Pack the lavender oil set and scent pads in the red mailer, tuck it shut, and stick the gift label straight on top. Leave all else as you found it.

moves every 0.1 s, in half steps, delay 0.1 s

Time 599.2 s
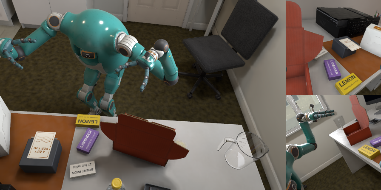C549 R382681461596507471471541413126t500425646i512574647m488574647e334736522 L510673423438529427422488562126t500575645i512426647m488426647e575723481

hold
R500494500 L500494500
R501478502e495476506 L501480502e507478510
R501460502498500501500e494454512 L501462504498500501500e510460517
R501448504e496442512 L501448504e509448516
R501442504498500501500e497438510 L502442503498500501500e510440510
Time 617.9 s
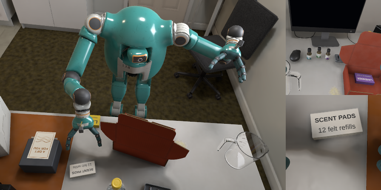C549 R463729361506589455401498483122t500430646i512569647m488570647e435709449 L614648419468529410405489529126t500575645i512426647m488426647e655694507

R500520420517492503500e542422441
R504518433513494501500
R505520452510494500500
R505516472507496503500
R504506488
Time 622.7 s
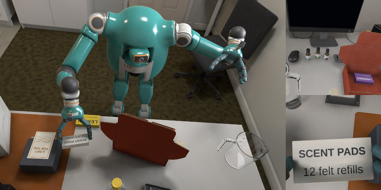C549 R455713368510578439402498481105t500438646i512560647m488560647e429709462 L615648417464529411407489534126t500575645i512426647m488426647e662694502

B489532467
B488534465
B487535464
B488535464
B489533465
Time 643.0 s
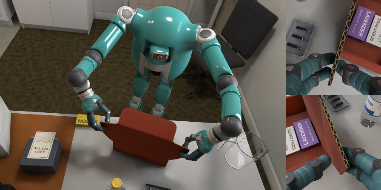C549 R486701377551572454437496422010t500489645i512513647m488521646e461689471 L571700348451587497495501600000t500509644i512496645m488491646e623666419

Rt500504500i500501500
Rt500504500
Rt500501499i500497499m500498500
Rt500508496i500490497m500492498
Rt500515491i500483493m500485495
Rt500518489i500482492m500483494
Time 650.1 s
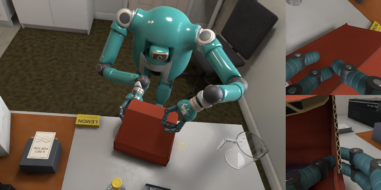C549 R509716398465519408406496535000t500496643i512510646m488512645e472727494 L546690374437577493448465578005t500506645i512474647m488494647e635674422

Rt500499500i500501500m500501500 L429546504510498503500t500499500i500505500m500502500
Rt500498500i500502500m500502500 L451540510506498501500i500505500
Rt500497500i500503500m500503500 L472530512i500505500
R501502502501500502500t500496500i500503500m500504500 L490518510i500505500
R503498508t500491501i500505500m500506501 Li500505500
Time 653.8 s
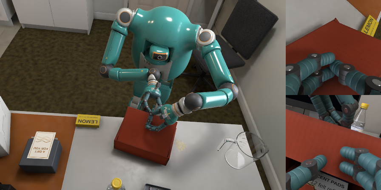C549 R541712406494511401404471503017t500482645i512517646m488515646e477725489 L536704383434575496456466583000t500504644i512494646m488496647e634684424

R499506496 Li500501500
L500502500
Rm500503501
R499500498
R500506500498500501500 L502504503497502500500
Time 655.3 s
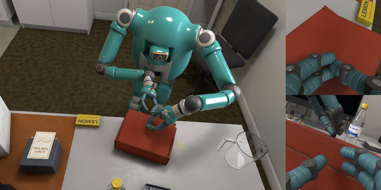C549 R534718417499508400408460497019t500482645i512517646m488519647e464726498 L538714389431572496476482595000t500504645i512494646m488496646e640690428

R400488529503484522500m500498499e373434548 L502536510485516503500
R394488509502484523500e376414550 L503534508487512502500
R392488493502484523500e388400552 L503530505491508501500
R391490481502482523500e402392552 L501524502
R394490472501482526500e421392551 L500520500500502500500
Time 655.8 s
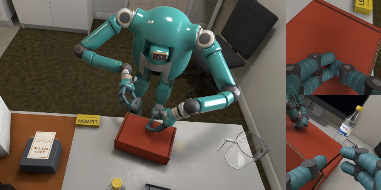C549 R506715419514511402420442483018t500482645i512517646m488517647e433702511 L539721390429570496485491598000t500504645i512494646m488496646e643695431

R394494464500482527500e441400549 L501514502
R396494461500480527500 L501512502t500499499
R396504461501480529500 L502500499
R399508461499482530500 L505484497
R399514461496488532500 L511472485499502498500
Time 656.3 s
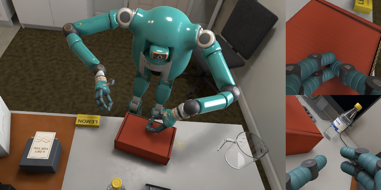C549 R479715409527516405443423471018t500482645i512517646m488517647e422683522 L539721390429571497486491599000t500504644i512495646m488496646e643694430

R401516464493494532500 L518466470496504501500
R403520466491496533500 L526478460496504501500
R403520466491498533500 L531486454494506499500
R401522467492502530500 L533492450494506499500
R399520468494504529500 L533492450493506500500
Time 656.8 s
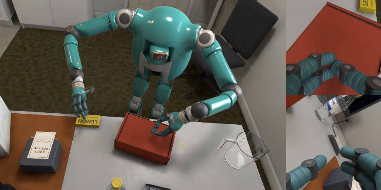C549 R452720399526516405470408476018t500482645i512517646m488517647e425695526 L546715379430571497490495599000t500504644i512495646m488496646e643690429

R399520468494504529500 L531492451493506500500
R401518467494504529500 L533492453494506499500
R404520468495504528500 L527494459496504501500
R411514467496504525500 L521496468496502501500
R431512475497502520500 L513498481497502500500
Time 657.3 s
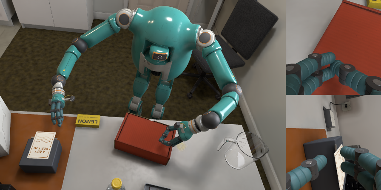C549 R425725390519517403494402481018t500482645i512517646m488517647e435709518 L554713368429570496495500600000t500504644i512495646m488496646e641688427

R453508482498502514500
R476504490499502508500
R492500496
hold
hold
R500502490
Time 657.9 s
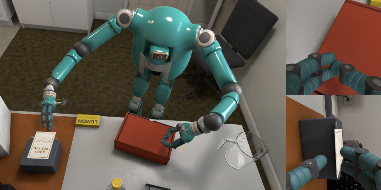C549 R419726387517517403501401483018t500482645i512517646m488517647e437709513 L555713367429571496496501600000t500504644i512495646m488496646e641687427

R501502480 L500500500
R502500474
R499500474t500504500i500496500m500496500
R500500476m500495500
R499500478t500504500i500495500m500495500
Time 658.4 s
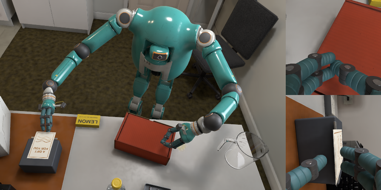C549 R419726382517517403501401483015t500484645i512516646m488516647e439708505 L555713367429571496495501600000t500504644i512495646m488496646e641687427

R501500487t500504500i500495500m500495500
Rt500504500i500495500m500495500 Lt500498500
Rt500504500i500495500m500495500
Rt500504500i500495500m500495500
R499502498t500504500i500495500m500495500 Lm500502499
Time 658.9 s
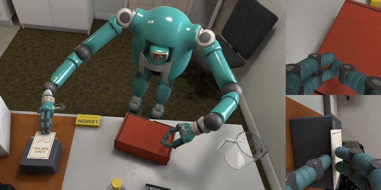C549 R419726380517517403501401483002t500490645i512509647m488509647e440707503 L555713367429571496495501600000t500504645i512494646m488496646e641687427

Rt500504500i500496500m500498500
Rt500502499i500498499m500497499
R500502500t500506497i500496498m500494497
Rt500509495i500493496m500491496
hold
Rt500510496i500492497m500491496 Lt500499499
hold
R500498500
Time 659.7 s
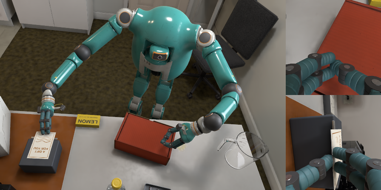C549 R419726379517517403501401483000t500493645i512506646m488507647e440707503 L555713367429571496495501600000t500504645i512494646m488496646e641687427

R500484500
R500466500t500509495
R500446497
R500434497
R506430498500498500500
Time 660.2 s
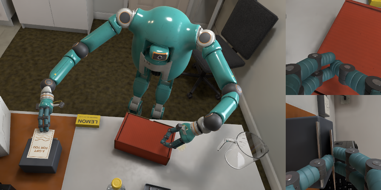C549 R419716379517517403501402483000t500493645i512506647m488506646e436702505 L555713367429571496495501600000t500504644i512494646m488496646e641687427

R514436500
R542454504494496499500
R574472511487494499500e495518531
R596488515479494498500e509548533
R605492517472498495500e522562531
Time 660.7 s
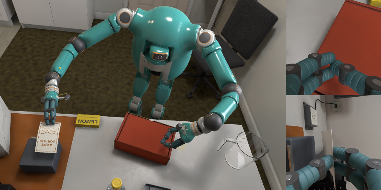C549 R433705381520509402500400491000t500493645i512506647m488506646e432702511 L555713367429571496495501600000t500504644i512494646m488496646e641688427

R610496518472508495500
R610492518473514497500
R611496519482514498500e484472499
R606496518490514500500
R603496518501514502500
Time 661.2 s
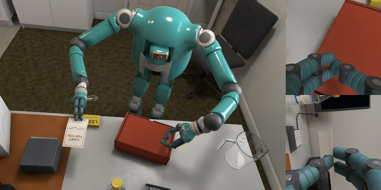C549 R463703386510489401498401510000t500493645i512506647m488506646e432701513 L555713367429571496495501600000t500504644i512494646m488496646e641687427

R608496517510514503500
R608494517518512505500e508464443
R608494517523510505500e517468434
R608494514525508504500e531480426
R611500512524508503500e547496421
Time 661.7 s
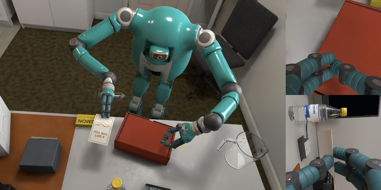C549 R492702391500506400502400494000t500493645i512506647m488506646e436694498 L555713367429571496495501600000t500504644i512494646m488496646e641687427

R609498509517508500500e561508420
R611498508513508498500e573518424
R611500508509508496500t500509496i500492496e587526429
R609502509505508494500e595530438
R606506508501510492500e600530447
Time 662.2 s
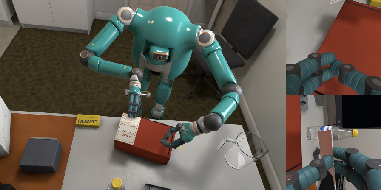C549 R522702394493517402499402483000t500493645i512506646m488506646e457700478 L555713367429571496495501600000t500504644i512494646m488496646e641687427

R601506507498510494500e600526454
R578508506499508498500e581518470
R552510505e556512482
R524504503500502500500e527504493
R507504500e509504499
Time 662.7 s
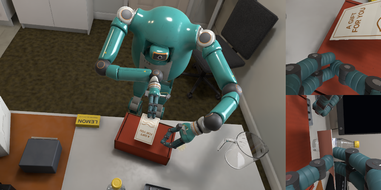C549 R540704396488517402496402483000t500493645i512506646m488506646e475704471 L555713367429571496495501600000t500504644i512494646m488496646e641687427

hold
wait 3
R498500501
hold
hold
R499500498
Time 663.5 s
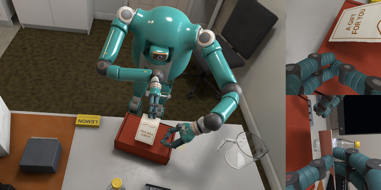C549 R539704395488518402495402483000t500493645i512506646m488506646e475704471 L555713367429571496495501600000t500504644i512494646m488496646e641687427

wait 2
R501514502
R502530503
R502538503503500498500
R503536505508500497500e503510505 L496500501
R505530507515500494500e503502500 L481502504
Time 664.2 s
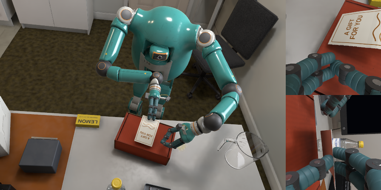C549 R540711396488519403494402481000t500493645i512506646m488506646e476707473 L555713367429571496495501600000t500504644i512494646m488496646e640687427

R503522505523500491500 L461506508
R502518506527500490500 L446508511
R502516506529500492500 L440508513
R501516504529500492500 L439508514
R501514502527500490500 L443510513
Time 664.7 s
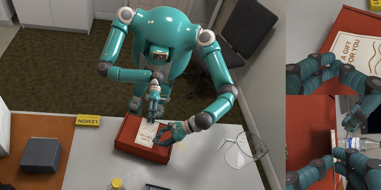C549 R541717398490541409488409460000t500493645i512506646m488506646e477707473 L542715370429571496496501600000t500504644i512494646m488496646e632689425

R500512500527500490500 L452514512
R500506500526500492500 L461518510
R500504500520500493500 L476520507
R500502500514500495500e501490492 L490522502
L498522501
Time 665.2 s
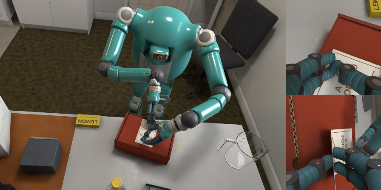C549 R541720398494561421482421441000t500493645i512506646m488506646e479706471 L532719372429571496496501600000t500504644i512494646m488496646e627692425

R500500500 L500520500
L501516502m500501500
hold
hold
R501500502t500507497i500493497m500494498 L501516502
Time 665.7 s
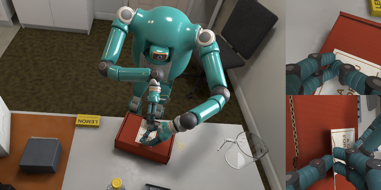C549 R541720398494562422481422440000t500493645i512506646m488506646e478705471 L532721372429570496495502600000t500504644i512494646m488497645e627693425

R501498502t500502499i500498499m500498499
R501496502t500499500i500501500m500501500 Lm500500501
R501492502t500498500i500502500m500502500
R501490502t500497500i500504500m500504500 Lt500499499
R501490502t500497499i500505500m500505500 Lm500499501
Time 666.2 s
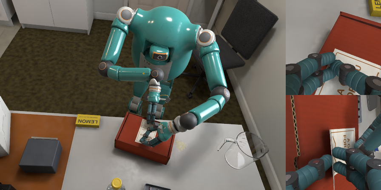C549 R541720398494562422481422440000t500490646i512507646m488507647e479705471 L532721372429570496495502600000t500504645i512494646m488497645e627693425

R502492503t500494499i500507500m500507500 Lt500499499
Rt500495499
R503496505t500496499
L501516502t500499500
R503496505
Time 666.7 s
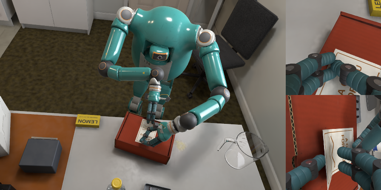C549 R541719399494562422481422440017t500480646i512514646m488514647e479705471 L532721372429570496495501600000t500505644i512495646m488498644e627693425

R505496507t500502498i500501500 Lm500497502
Lt500499499
R505498507t500504498
Rt500504499 Lt500499499m500496502
Rt500504499
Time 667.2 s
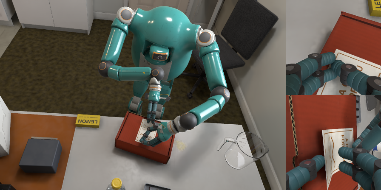C549 R541719400494562422481422440017t500481645i512515646m488515647e479706471 L532721372429570496495501600000t500506644i512495646m488499644e627693425

R503496505t500504499 Lt500499499
hold
R502498503
Rt500503499 L501514502t500499500m500495503
Rt500502500
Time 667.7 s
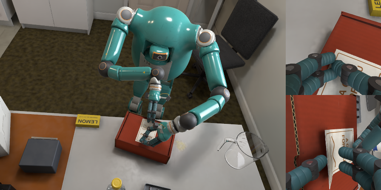C549 R541718400494562422481422440013t500484645i512515646m488515647e479706471 L532721372429570496495501600000t500506644i512495646m488499644e627693425

Rt500500501 L501518502
R500502500t500499501
L502520499t500500499
R501500502 Le503498500
hold
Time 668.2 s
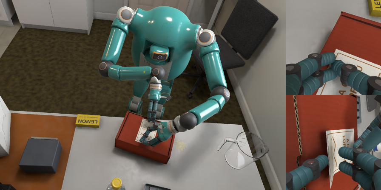C549 R542718401494562422481422440013t500485645i512515646m488515647e479706471 L532721372429570496495501600000t500506644i512495646m488499643e627692425

R500500500
hold
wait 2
Lm500494503
hold
hold
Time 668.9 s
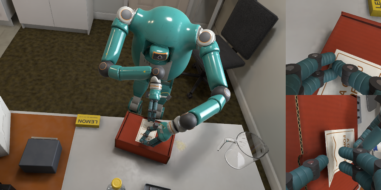C549 R542718401494562422481422440013t500485645i512515646m488515647e479706471 L532721372429570496495501600000t500507643i512495646m488499643e627692425

hold
R495500513t500491500i500508500m500508500 Lt500500501
R486498529 Lt500500501
R480502538t500493500 Lt500501500
R474508540498500501500 Lt500500499
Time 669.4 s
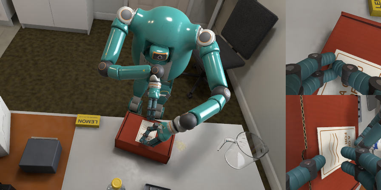C549 R540718406494562422481422440026t500477645i512521646m488521647e476707473 L532721372429570496495501600000t500507644i512495646m488499643e627692425

R468518535495500503500
R464526525491500504500e459514529
R464528518491500504500
R466524511492502503500 L502518503
R476514500 L506514513
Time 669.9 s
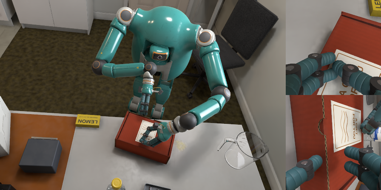C549 R531723413492557418483418445030t500476645i512523646m488523647e466712481 L532721372429570496495501600000t500507643i512495646m488499643e627692425

R481508491 L510510525
L513510535t500496499i500502499m500500501
L515512538t500488494i500509495m500510496
R500500500 L516512540t500480489i500515492m500517492
L513512540t500485492i500512494m500514494
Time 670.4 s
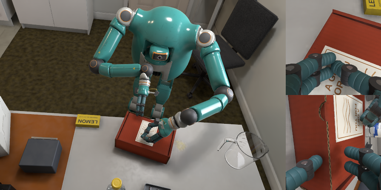C549 R528725413492556417483417446030t500476645i512523646m488523647e464712482 L534721379429570495495502600000t500503641i512497645m488496645e634694427

L513510540t500493497i500506497m500507497
L513510540t500500501i500501500m500502500
L513510540t500505503i500497502m500498502
R499502498 L515512538t500504502i500497501
L513512540
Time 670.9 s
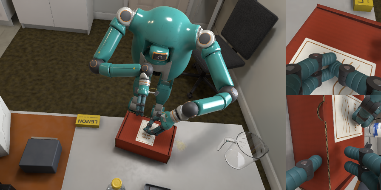C549 R528724413492556417483417446030t500475645i512523646m488523647e464712482 L537721389429570495495502600000t500504643i512495646m488495646e642695430

L513514540i500499500
L514514541t500497499i500503499m500505499
Rt500501500 L516516543t500487494i500509496m500516494
L516518543t500489495i500508496m500520492
L514518537t500496499i500503499m500514495
